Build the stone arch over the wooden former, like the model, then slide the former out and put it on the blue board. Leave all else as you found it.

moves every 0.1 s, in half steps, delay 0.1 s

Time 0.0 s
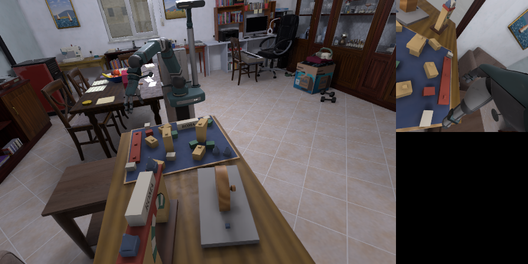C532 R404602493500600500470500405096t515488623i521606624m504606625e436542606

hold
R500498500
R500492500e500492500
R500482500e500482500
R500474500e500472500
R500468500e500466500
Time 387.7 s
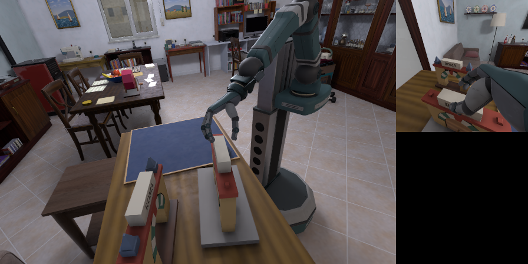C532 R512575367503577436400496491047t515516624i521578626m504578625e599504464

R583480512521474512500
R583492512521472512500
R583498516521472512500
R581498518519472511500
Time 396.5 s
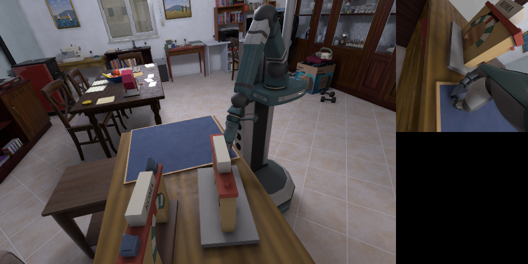C532 R520638426487599507451500413025t516526624i521566625m504566625e569511486

R480424520500506500500
R468420535500510500500
R456422547500514500500
R448426557502516500500
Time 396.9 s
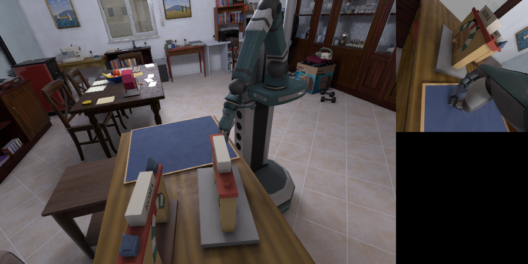C532 R515620432487599507446499416025t516526624i521566625m504566625e576502499

R445428562502518500500
R446430566500518500500
R448430567500518500500
R450430569500518500500
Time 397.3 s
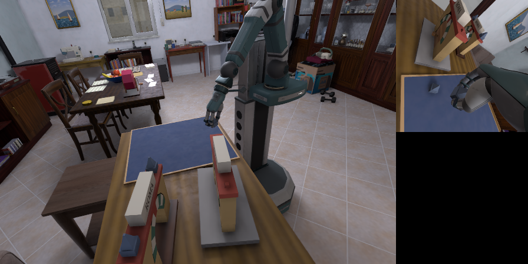C532 R505606443489599509436500423025t516526624i521566625m504566625e579498507

R453430570500518500500
R455430572500518500500
R459432571502516500500
R465438568502516500500
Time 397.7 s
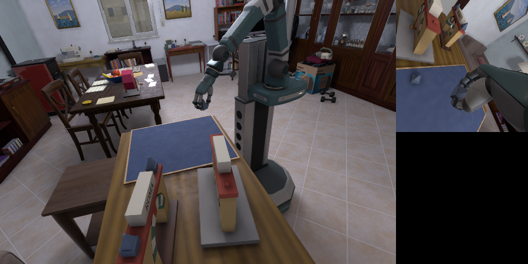C532 R494589460490599510425500434025t516526624i521566625m504566625e586495517

R470444563500514500500
R474450556500514500500
R479458549500512500500
R482464542500508502500
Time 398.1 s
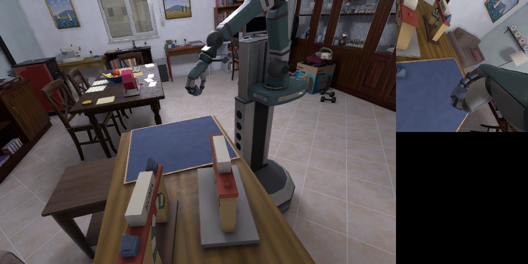C532 R489579471492599511419500441025t516526624i521566625m504566625e589494520

R485470536502506502500
R489478529502506500500
R493488516
hold
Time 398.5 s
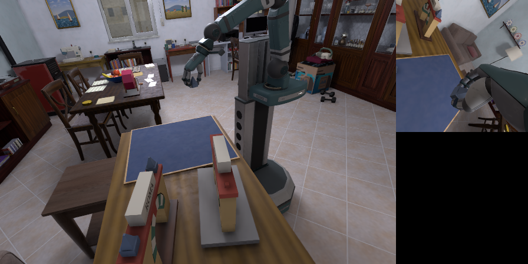C532 R486572478492599512416500446025t516526624i521566625m504566625e591493522

R500500502t500511498m500495498
hold
hold
hold
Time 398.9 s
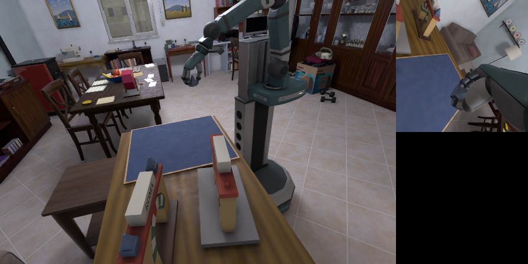C532 R486572479492599512416500446025t515525624i521566625m504566625e591493522

B502500499
B507500497
B514500494
B522500490
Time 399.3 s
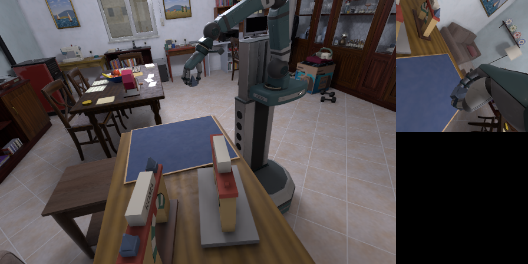C532 R486572478492599512416500446025t515525624i521566625m504566625e592493520

B530500486
B537499483
B543499480
R500500500 B549499479
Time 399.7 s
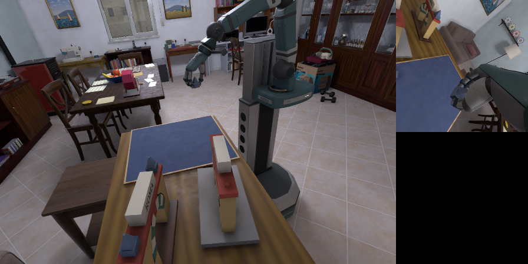C532 R489572471493599513414500449025t515525624i521566625m504566625e596493510

B555499477
B559498474
B563498472
B567498472
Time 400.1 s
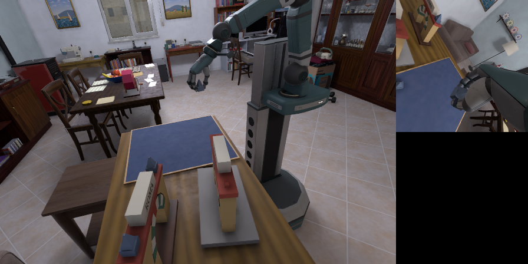C532 R494572458493599513410500456025t515525624i521566625m504566625e604493489

B569498471
B571498470
B572498470
B571498469
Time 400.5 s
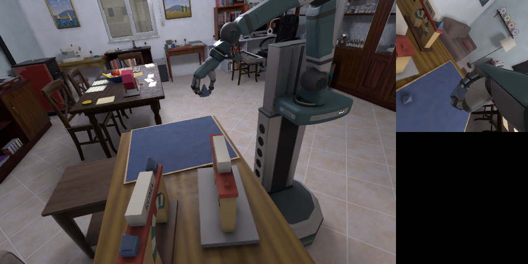C532 R499572440495599514407500464025t515525624i521566625m504566625e611493461

B570498469
B569498470
B567498471
B563498473
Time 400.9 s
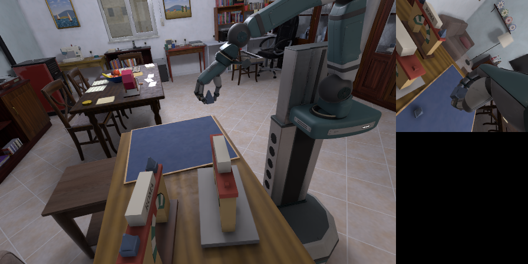C532 R503572422496599514404500473025t515525624i521566625m504566625e616493432

B559498475
B554499477
B549499480
B543499482
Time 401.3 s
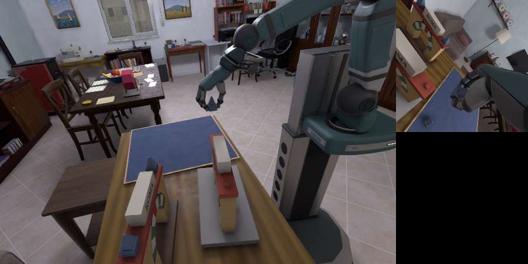C532 R504572404497599515402500482025t515525624i521566625m504566625e618493402

B536499484
B529499488
B522499491
R500498500 B515500495
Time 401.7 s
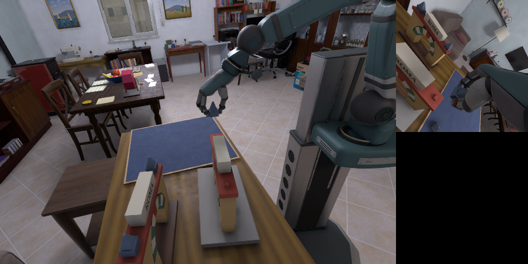C532 R505572396498599515401500486025t515525624i521566625m504566625e618493392

B507500497
hold
R500500503
hold
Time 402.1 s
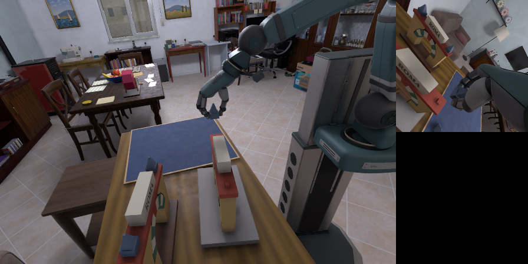C532 R505571393498599515401500487025t515525624i521566625m504566625e618493388

hold
hold
hold
B506500497
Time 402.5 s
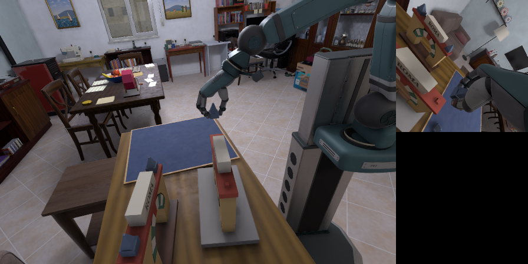C532 R504571393498599515401500487025t515525624i521566625m504566625e618493388

B518500490
B528500484
Rt501512497i499494498m501494497 B527500485
B514500493
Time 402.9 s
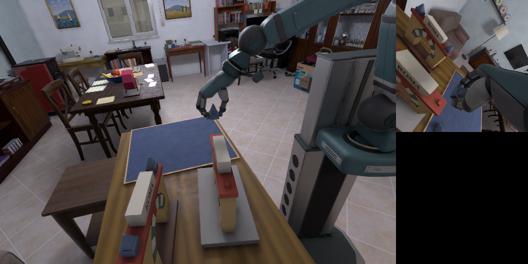C532 R504571390498599515401500490025t515525624i521566625m504566625e618493382

hold
hold
hold
hold
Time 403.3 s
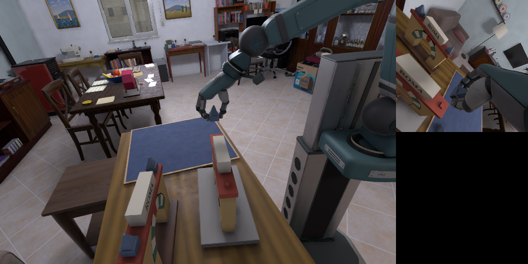C532 R504571389499599515400500491025t516525624i520566625m505565624e618493378

hold
hold
hold
hold
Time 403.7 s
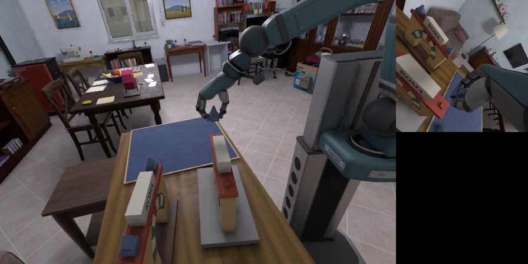C532 R504571388499599515400500491025t516525624i520566625m505565624e618493378

R503516507
R505532516502502499500i500494499m500495499
R506542521
R508546519502502499500
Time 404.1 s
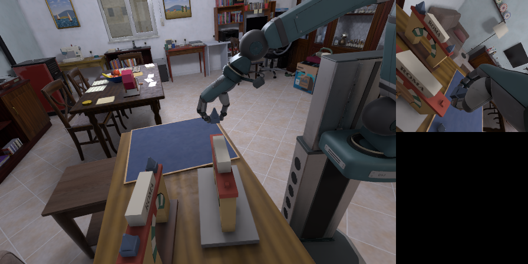C532 R505575390499599515400500492025t516525624i520566625m505565624e617494378

R506546513
R502542506
R501536502
R501528502
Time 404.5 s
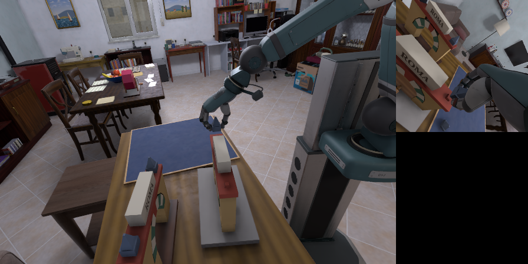C532 R506586393500599516400501493025t516526624i521566625m505566625e613494379

R501516502
hold
hold
hold
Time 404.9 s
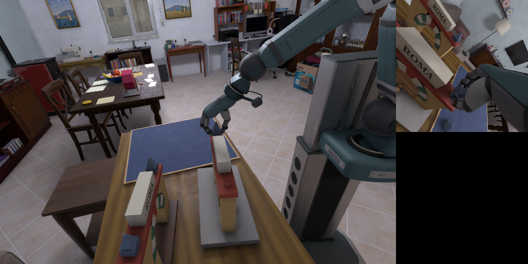C532 R506589393500599516400501493025t516526624i521566625m505566625e612495379

R500500500500500503500
R500504500502500506500
R502506499502498506500
R502508499502498506500
R500512500
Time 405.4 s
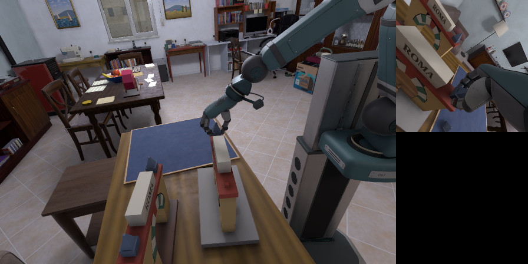C532 R506589393497599517400498492025t516526624i521566625m505566625e612494379

R500514500500500503500
R500512500
R500510500
R500506500
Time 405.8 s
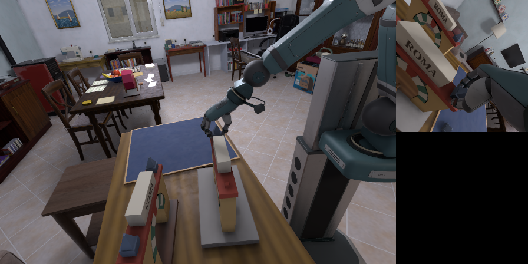C532 R506592393494598517400496492025t516525624i521566625m505565625e612495379

hold
R500502500
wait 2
Rt500507499i500496499m500496499
Rt500501500i500499500m500499500
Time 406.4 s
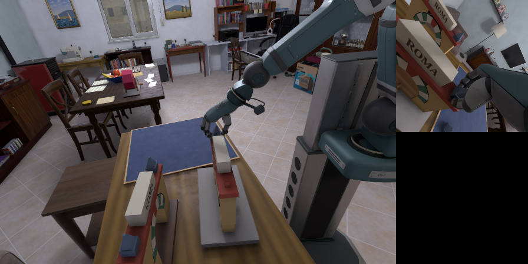C532 R506593393494598517400496492025t516526624i521566625m505566625e611495380

Rt500498500i500502500m500502500
Rt500496500i500504500m500504500
Rt500492500i500509500m500509500
R500502500t500490500i500510500m500510500
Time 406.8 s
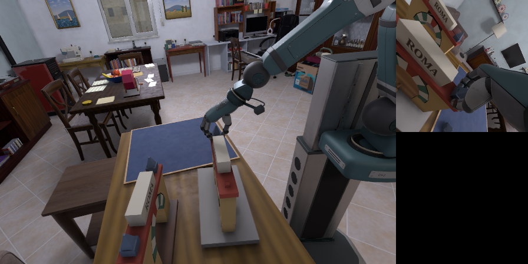C532 R506593393495598517400496492031t516523624i521569625m505569625e611495380

Rt500494500i500507500
Rt500498500
hold
hold
R500494500
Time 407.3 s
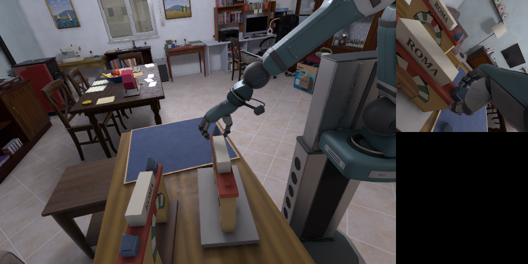C532 R506593393494598517400496492046t515516624i521577626m505578626e611495380

R500482500
R500466500
R497452500
R486446498
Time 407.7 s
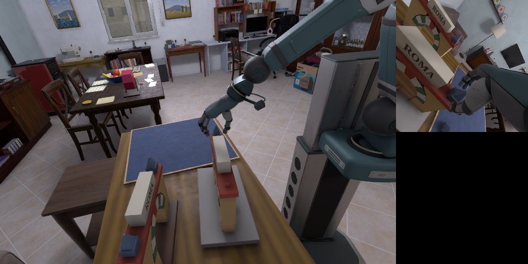C532 R506588393494598517400496492046t515516624i521577626m505578626e613494379

R459450494494504499500
R437466492490508500500
R427490489490510500500
R429506488490508500500
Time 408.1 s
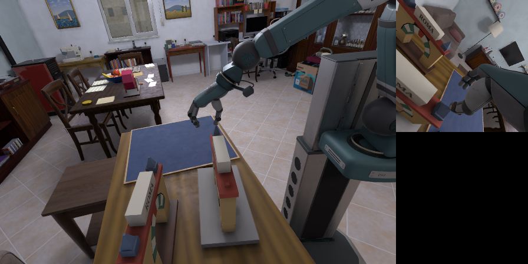C532 R496579391495599513400496496046t515516624i521577626m505578626e611495379

R434512488492508499500
R444514488492506499500
R451512490493506501500
R460510491494506502500
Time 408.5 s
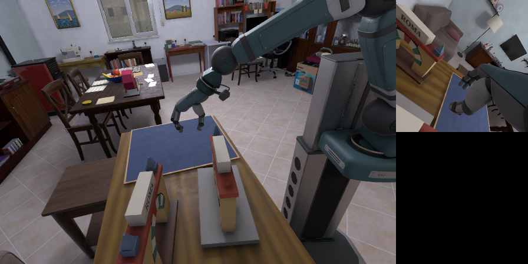C532 R481582389497600506400497502046t515516624i521577626m505578626e595500380

R468508492496504501500
R477506493497502500500
R488502497
hold
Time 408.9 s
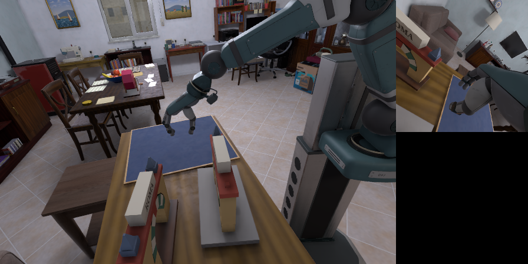C532 R476583387497600504400497504046t515516624i521577626m505578626e590503380

hold
hold
B498500500
B489500499
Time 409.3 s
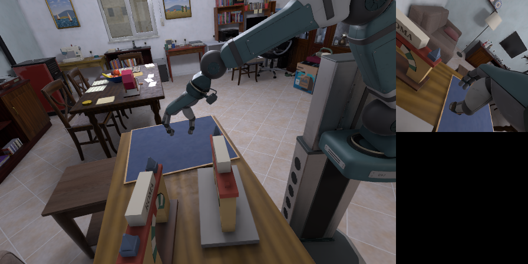C532 R476583387497600504400497504046t515516624i521577626m505578626e590503381

R500500500 B475500497
B461500495
B451500494
B444500493
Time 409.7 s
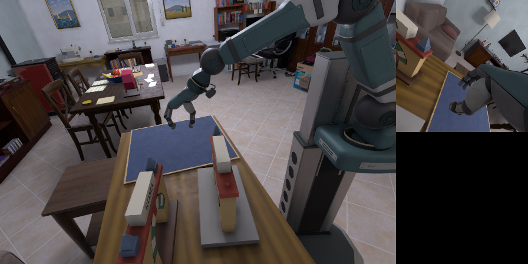C532 R476583405497600504400497506046t515516624i521577626m505578626e590503396

B441500492
B442500492
B447500492
B455500493
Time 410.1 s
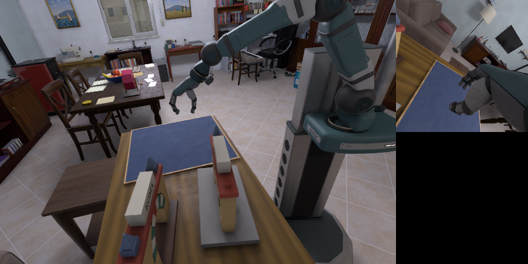C532 R478583433497600504400497508046t515516624i521577626m505578626e591503422

B467500495
B482500497
hold
hold
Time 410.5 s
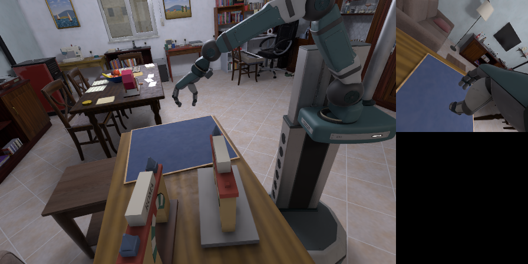C532 R478583445497600504400497509046t515516624i521577626m505578626e592503432

hold
hold
hold
hold
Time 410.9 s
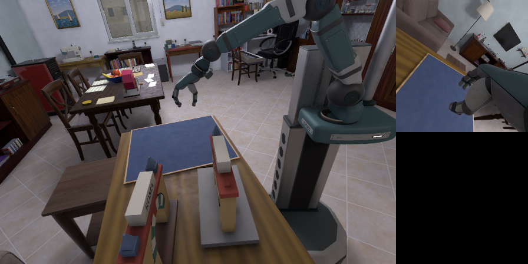C532 R478583444497600504400497509046t515516624i521577626m505578626e592503432

R513514494497502500500
R528530486
R540544478494504500500
R547552475492506499500
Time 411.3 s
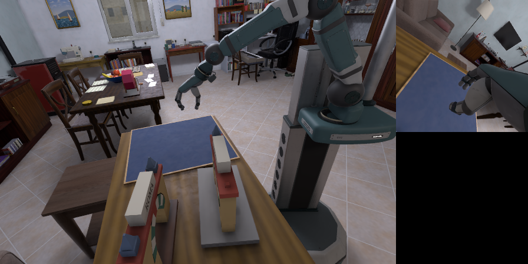C532 R483589441497600501401497511046t515516624i521577626m505578626e594501431

R556562472492506499500
R563568471492506499500
R563568471490508498500
R558566473490508498500
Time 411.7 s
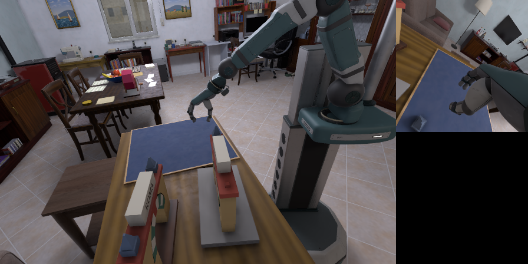C532 R496603435497600495401498516046t515516624i521577626m505578626e598500430

R550560478493506498500
R541556483494504500500
R531552486496504498500
R519548491
